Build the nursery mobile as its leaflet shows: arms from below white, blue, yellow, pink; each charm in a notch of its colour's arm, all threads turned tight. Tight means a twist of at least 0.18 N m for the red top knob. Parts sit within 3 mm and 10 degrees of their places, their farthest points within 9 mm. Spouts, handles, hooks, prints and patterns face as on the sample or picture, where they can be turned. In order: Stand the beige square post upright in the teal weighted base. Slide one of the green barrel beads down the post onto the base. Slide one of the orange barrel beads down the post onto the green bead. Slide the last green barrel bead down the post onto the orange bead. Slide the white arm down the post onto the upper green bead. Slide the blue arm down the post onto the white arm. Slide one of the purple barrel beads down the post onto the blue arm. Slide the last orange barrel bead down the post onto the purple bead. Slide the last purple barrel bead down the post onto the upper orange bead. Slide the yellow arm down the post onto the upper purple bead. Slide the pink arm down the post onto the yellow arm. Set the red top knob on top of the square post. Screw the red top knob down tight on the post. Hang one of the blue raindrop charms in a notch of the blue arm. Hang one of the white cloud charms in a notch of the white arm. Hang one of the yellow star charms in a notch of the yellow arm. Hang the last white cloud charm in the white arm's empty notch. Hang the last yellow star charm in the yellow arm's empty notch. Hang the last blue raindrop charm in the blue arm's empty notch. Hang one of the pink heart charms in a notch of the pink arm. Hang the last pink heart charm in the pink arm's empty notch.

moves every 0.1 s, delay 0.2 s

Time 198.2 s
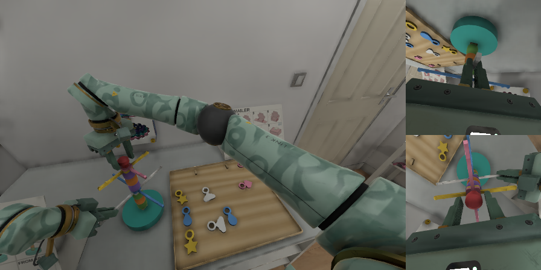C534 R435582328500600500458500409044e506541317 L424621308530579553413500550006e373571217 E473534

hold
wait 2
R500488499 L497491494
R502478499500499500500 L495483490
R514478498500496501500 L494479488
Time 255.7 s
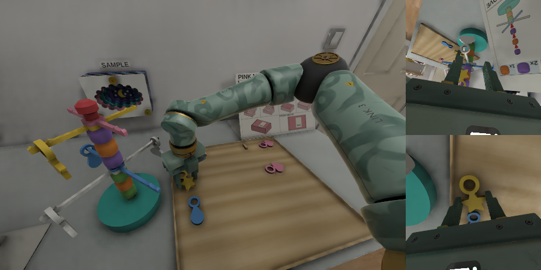C534 R484591319496600501580503560046e557518322 L411546265542578545427500568040e369544185 E473534

R497485501499487515500
R498487500499487515500
R498487500499487515500
R498486500499487515500
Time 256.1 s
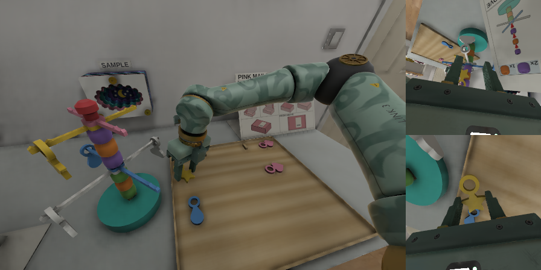C534 R483585320478598498567517572046e566519321 L410546265542578545427500568040e368544185 E473534

R497486501499488515500
R497486501499488515500
R497486501499487516500
R496486501499487516500
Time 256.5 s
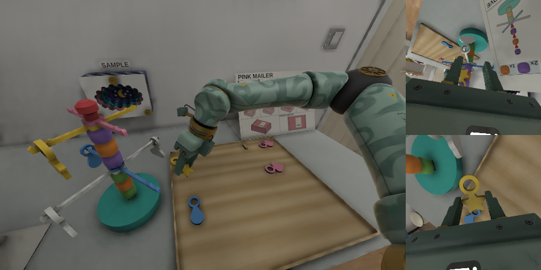C534 R482579320459591491548530582046e577524320 L410546265542578545427500568040e368544185 E473534

R495485502499487515500
R495485503499487515500
R495485502499487515500
R495485503499488516500
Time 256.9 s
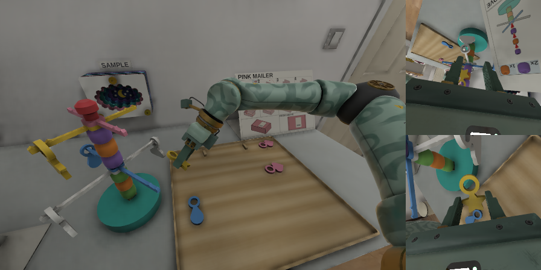C534 R480572321441578478520540590046e585532319 L410546265542578545427500568040e368544185 E473534

R494485503499488516500
R494485504499487515500
R494485505499487515500
R494485506499487515500
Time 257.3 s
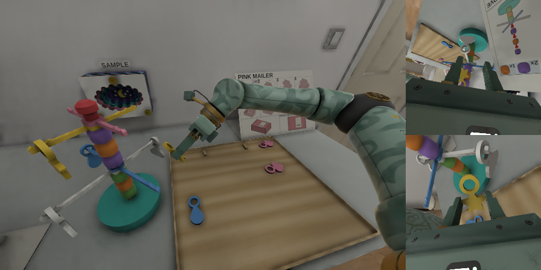C534 R478567323431564467497543590046e586536319 L410546265542578545427500568040e368544185 E473534

R493485506499487515500
R493484507499487516500
R493484507499487516500
R494485508499487515500
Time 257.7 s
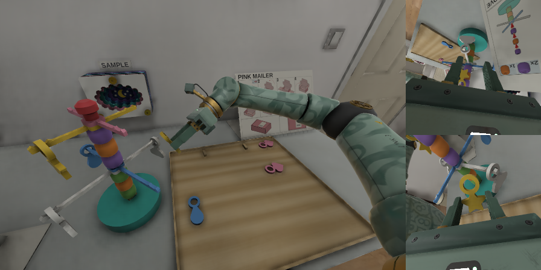C534 R475560325426548452471540587046e583542321 L410546265542578545427500568040e368544185 E473534

R493485508499487515500
R492485508499488515500
R491484507499488516500
R489485504499487516500
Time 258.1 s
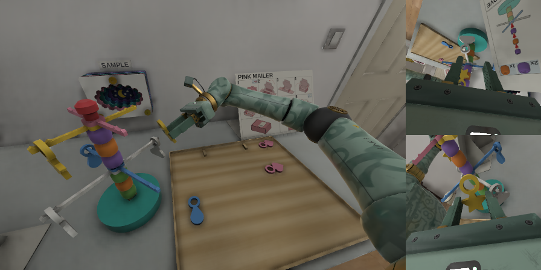C534 R472553329429529436444531577046e572547324 L410546265542578545427500568040e368544185 E473534

R487485501500487515500
R485485499500487515500
R485484499499488515500
R485485498499489514500
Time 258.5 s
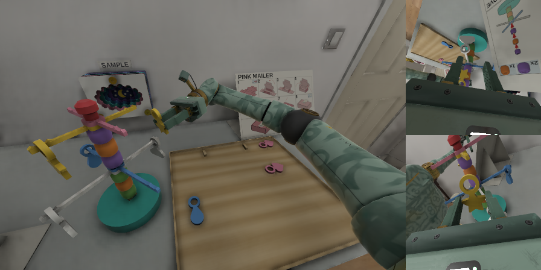C534 R468548331436515424427519566046e561549326 L410546265542578545427500568040e368544185 E473534

R486487498499490513500
R489490498500492510500
R493493499500494507500
R497496499
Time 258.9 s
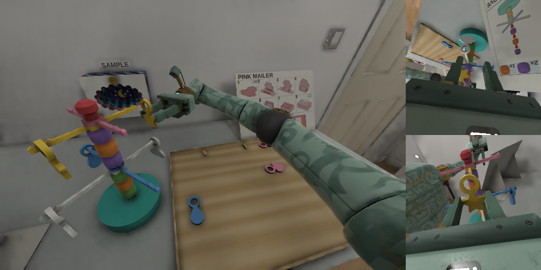C534 R461542330448501414414503552046e540548325 L411546265542578545427500568040e369544185 E473534

hold
hold
hold
R497499493
R494499488499499500500
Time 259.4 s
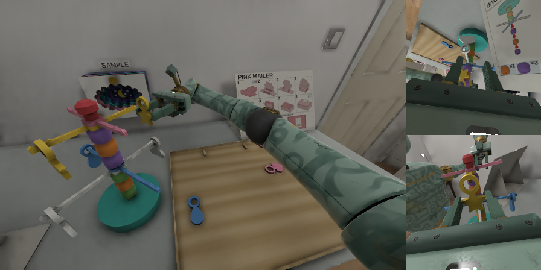C534 R460541330451500413413500549046e536547324 L410546265542578545427500568040e368544185 E473534

R493499486
R493500487500500500500
R495500488e507501501
R496501489
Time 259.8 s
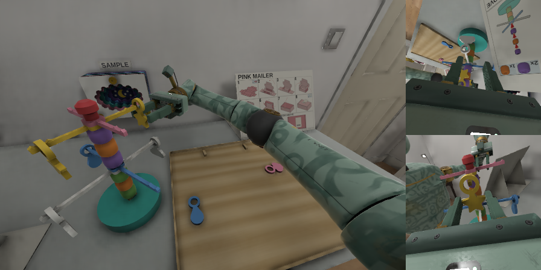C534 R458541326452499413413501548046e538549324 L410546265542578545427500568040e368544185 E473534

R498503493
R499505497
hold
R500501500
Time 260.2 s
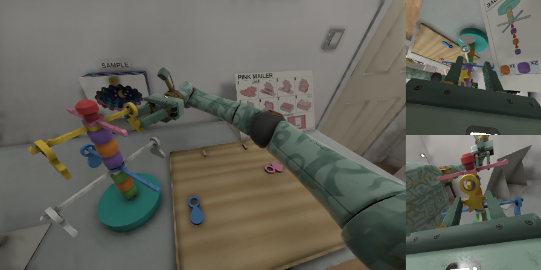C534 R456542322451499413413500549046e540550325 L410546265542578545427500568040e368544185 E473534

hold
hold
R501499499500500500513
hold
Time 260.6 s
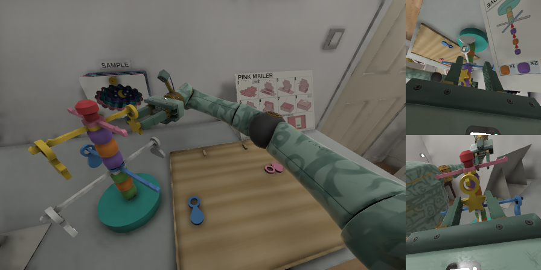C534 R456543322451499413413500549046e539550325 L410546265542578545427500568040e368544185 E473534

hold
hold
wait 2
R505499509
R511501517501500500500
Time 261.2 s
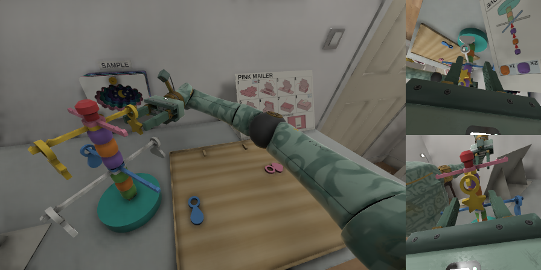C534 R456543322451499413413500549059e540550325 L410546265542578545427500568040e368544185 E473534

R521508516504497499500
R530515509508495498500
R534522500512493497500
R534526492515492496483
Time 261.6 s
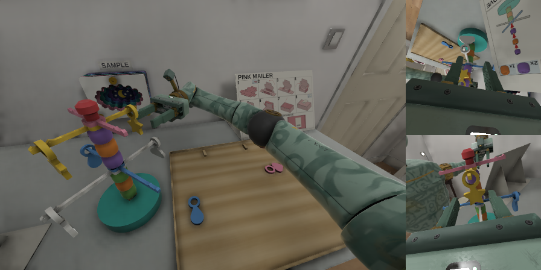C534 R461544327452502412412500548059e539548324 L410546265542578545427500568040e368544185 E473534

R532528487516491495500
R530529486516491495500
R527529485516490496500
R524528484516490496500
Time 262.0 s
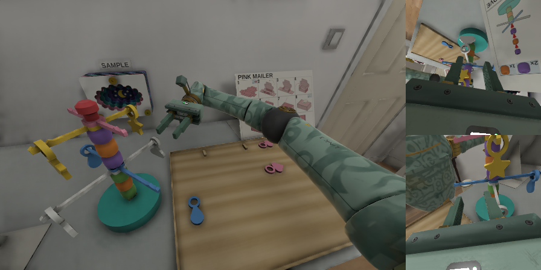C534 R474555326462522410408496538042e549547326 L410546265542578545427500568040e368544185 E473534

R520528483515491495500
R517528483515491495500e514494500
R514528482516491496500
R512526481516491496500
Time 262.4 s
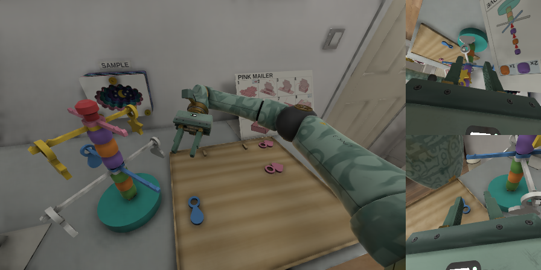C534 R484567319476544413403495525042e558546326 L410546265542578545427500568040e368544185 E473534

R510524483514492496500
R507521485512493496500
R505516488509495497500
R504511492507496498500
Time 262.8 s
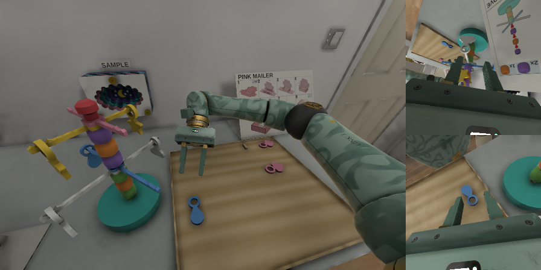C534 R490580311491565424401498510042e563544326 L410545265542578545427500568040e368544185 E473534

R502505496
hold
R500500499
hold
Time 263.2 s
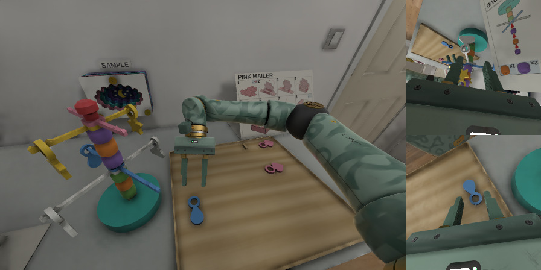C534 R491584308496571430400500505042e563544326 L410546265542578545427500568040e368544185 E473534

R501501499
R500508495
R500516490
R500522488
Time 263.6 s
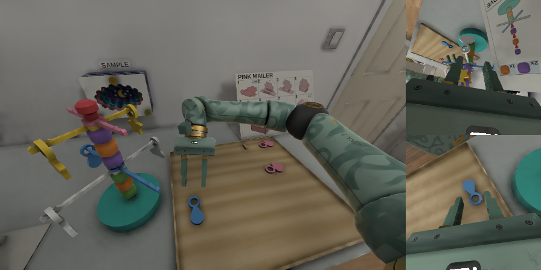C534 R491584308496571430400500505042e563544326 L410546265542578545427500568040e368544185 E473534

R500523489
R500519492
R500514495
R500508498
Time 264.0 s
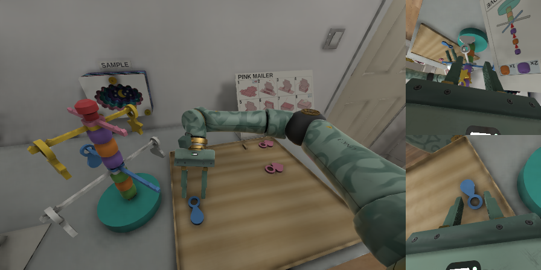C534 R490593304496571429400500505042e564549325 L410546265542578545427500568040e368544185 E473534

hold
hold
R501499500500500500460
R501499500500500500460
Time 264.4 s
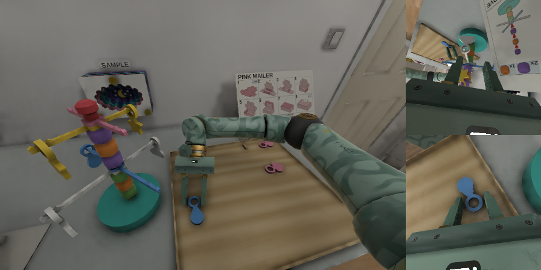C534 R491597303496571429400500505042e564552325 L410546265542578545427500568040e368544185 E473534

R500499500500500500460
hold
hold
R501500499501500500467
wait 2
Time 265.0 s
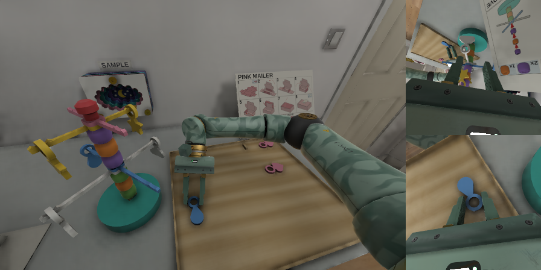C534 R490597303496571429400500505032e564552325 L410546265542578545427500568040e368544185 E473534

hold
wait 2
R500491500 L498499490501500498500
R500482500 L496498479503501497500
R500478499 L494498465505502496500
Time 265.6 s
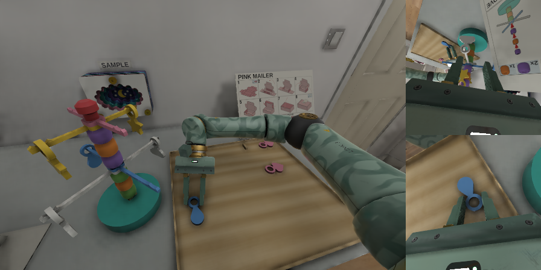C534 R491597303496571430400500505032e564552325 L410546265542578545427500568040e368544185 E473534

R500481499 L492498457506502494500
R500488499 L491497452506502493500e536474422
L491497451506502493500
L491497454506502494500
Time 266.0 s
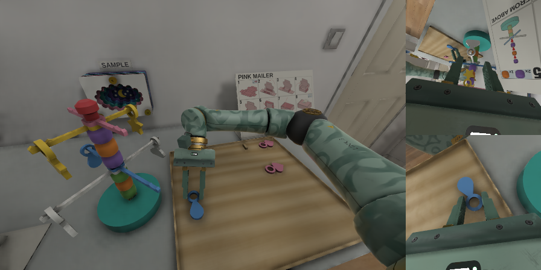C534 R490589303496571430400500505032e564548325 L408545250549571550429501570040e378537155 E473534

L492498459505503495500
L494499468503503496500
L496499478501502497500
L498500488
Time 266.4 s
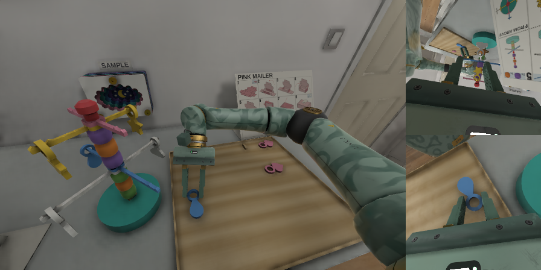C534 R490589303496571430400500505032e564548326 L404544232557562554431501572040e394532136 E473534

L500500496
L500500499500500500500
hold
hold
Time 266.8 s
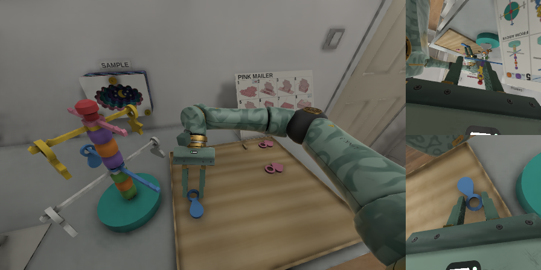C534 R490589303496571430400500505032e564548325 L404544228559560554432502573040e396532134 E473534

B500499499
B496494493
L501499500 B489485482
B480475469
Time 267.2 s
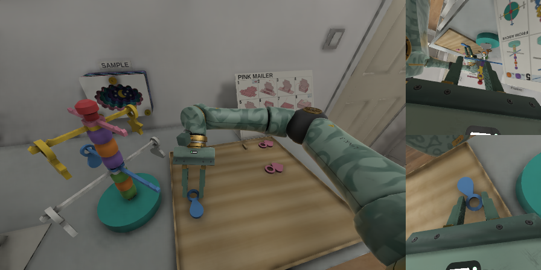C534 R490589303496571430400500505032e564548326 L404544227559560554431502573040e396532134 E473534

B474466458
B470461452
B469460451
B471463454
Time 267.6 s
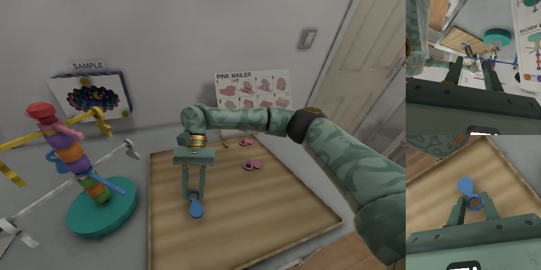C534 R490589303496571430400500505032e564548325 L404544228559560554432502573040e396532134 E473534

B476468461
B482476471
B490487484
hold
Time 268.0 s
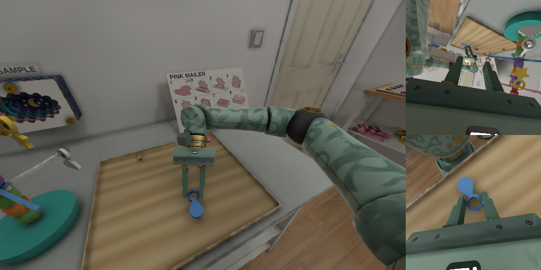C534 R490588303496571430400500505032e563548326 L403544228559560554431502573040e395532134 E473534

hold
hold
hold
hold
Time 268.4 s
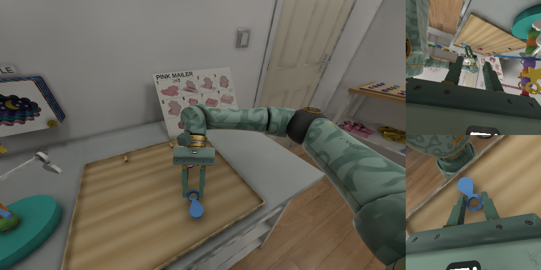C534 R490589303496571430400500505032e564548325 L404544228559560554431502573040e396532134 E473534

hold
L500500500
hold
hold
